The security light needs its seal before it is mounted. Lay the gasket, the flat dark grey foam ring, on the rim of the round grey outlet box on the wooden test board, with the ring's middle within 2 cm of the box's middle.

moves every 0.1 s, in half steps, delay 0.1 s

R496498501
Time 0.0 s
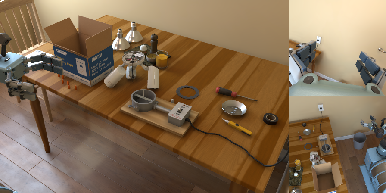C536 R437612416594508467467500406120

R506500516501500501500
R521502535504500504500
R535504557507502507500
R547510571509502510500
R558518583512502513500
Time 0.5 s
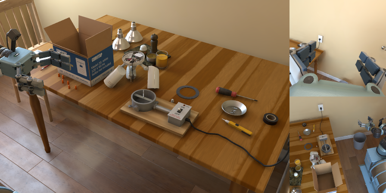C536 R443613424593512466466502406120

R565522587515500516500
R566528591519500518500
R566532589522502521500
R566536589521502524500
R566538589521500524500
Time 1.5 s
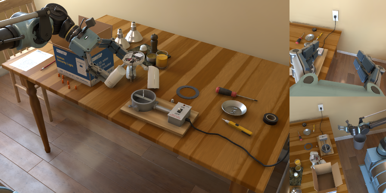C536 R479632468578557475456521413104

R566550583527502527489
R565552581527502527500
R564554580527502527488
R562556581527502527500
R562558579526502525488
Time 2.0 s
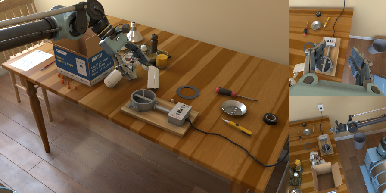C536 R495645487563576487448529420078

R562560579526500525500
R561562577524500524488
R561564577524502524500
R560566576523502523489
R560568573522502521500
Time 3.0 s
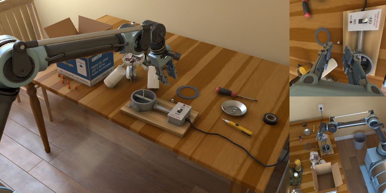C536 R529682526528594520431534436038

R547576552504500504500
R537568542
R525552528
R517540519
R509524513
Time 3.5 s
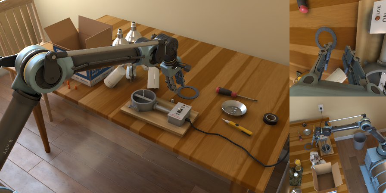C536 R540700537525594522430534437038

hold
hold
hold
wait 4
R496498501
hold
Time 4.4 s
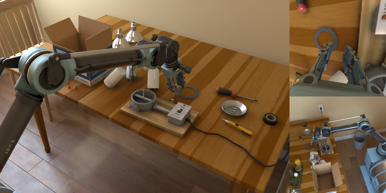C536 R541702538525594523430534437038

R499498501
hold
R500500503499500501500
R507506510497500505500
R516516518491500511500
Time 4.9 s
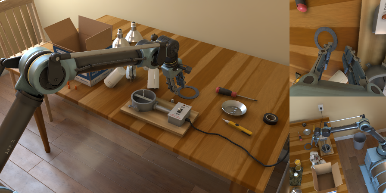C536 R541702539524594522430533436038

R523528523482500519500
R523534525477500523500
R520538522479500524500
R516536518480500523500
R512534513485500516500
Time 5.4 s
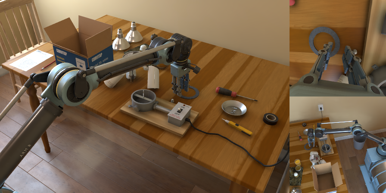C536 R546710544506600507426509433038

R507530510490500509500
R503522506
R501516504499500501500
R500506503
hold
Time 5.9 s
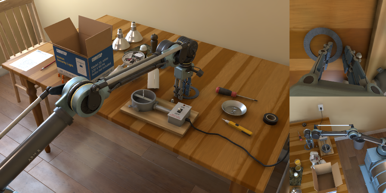C536 R548717545500600500426500433038

hold
R499502501500500500477
hold
hold
hold
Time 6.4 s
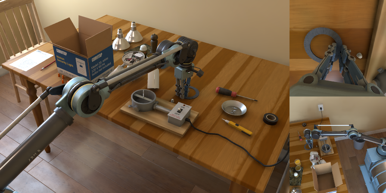C536 R548717546500600501426500433015

hold
hold
hold
hold
hold
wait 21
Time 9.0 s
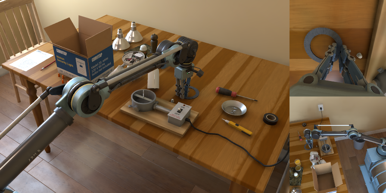C536 R548717546500600501426500433015

hold
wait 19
R499498501
R497488500
R496474498
R492458497
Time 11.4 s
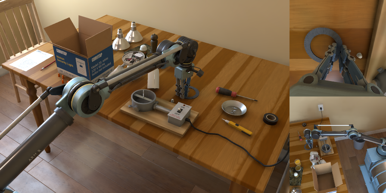C536 R548716546500600500426500433015

R488446495
R478432493
R469424490
R461420487
R456422483
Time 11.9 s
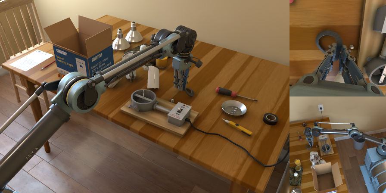C536 R544701544500600500426500433015

R447428480
R440432478
R432442478
R425450476
R426464475
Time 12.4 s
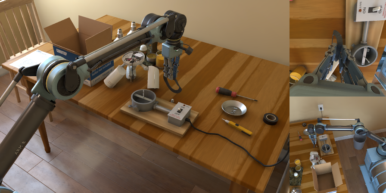C536 R530683539500600501426500433015

R435476475
R446488481
R455494486
R474498491
hold
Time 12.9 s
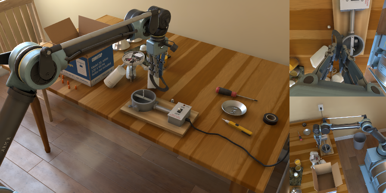C536 R514678533500600501426500433015

R499500501
hold
hold
hold
hold
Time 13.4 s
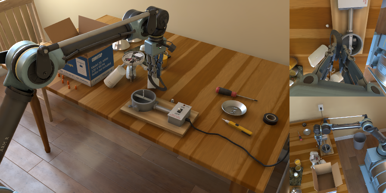C536 R513678533500600500426500433015

hold
R485504492
R471510483
R462510472
R461510468499500499500
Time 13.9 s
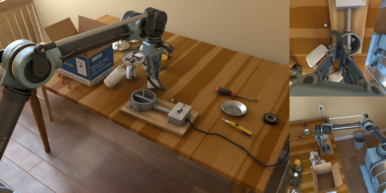C536 R511679531500600501426500433015

R458512465
R459516467
R462520467
R465526470
R468532473
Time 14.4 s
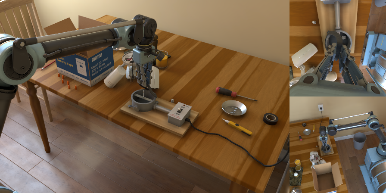C536 R501683522501600500426501433015

R470536476
R474540480
R480540483
R485538489
R491532492
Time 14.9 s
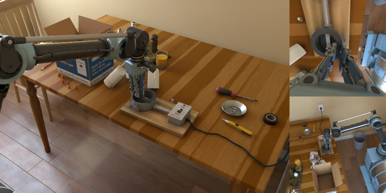C536 R494693516500600500426501433015

R495524497
R496518498
hold
hold
R499498501
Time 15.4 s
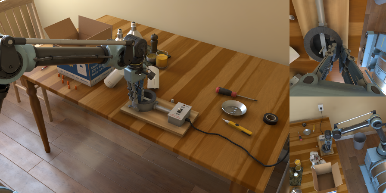C536 R492700514500600500426500433015

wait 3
R497498503
R495500507
hold
R497498503500500500515
hold
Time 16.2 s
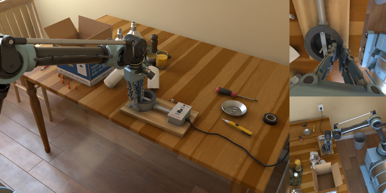C536 R492700515500600500426500433015

R499498501
hold
hold
R499494501
R499488501
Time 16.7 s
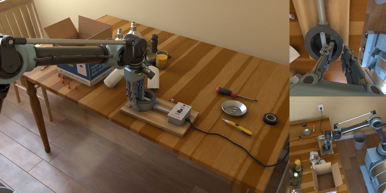C536 R492700515500600500426500433030

R499482501
R497482500
R497488500
hold
hold
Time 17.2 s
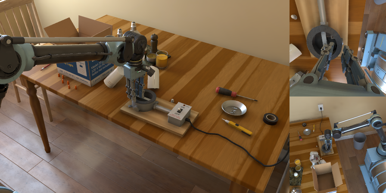C536 R492696515500600500426500433030

hold
R499484501
R497470500500500497500
R496456498506500492500
R492448497513500488530
R486436491519500483500
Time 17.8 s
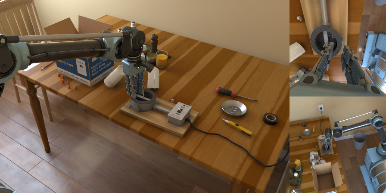C536 R492690515504600503426505433030

R481432482524500479540
R477436477524498479540
R477448477519500483540
R478462482512500487536
R481472485508500491500
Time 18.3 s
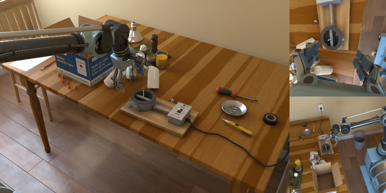C536 R487674510520596521429528436117

R488486492504500496500
R495494497
hold
hold
R499500501
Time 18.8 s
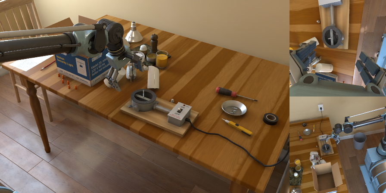C536 R485672508522595523430532436120

hold
hold
hold
hold
hold
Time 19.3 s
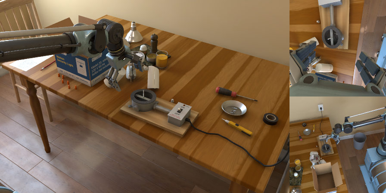C536 R485672508522595523430532436120

done
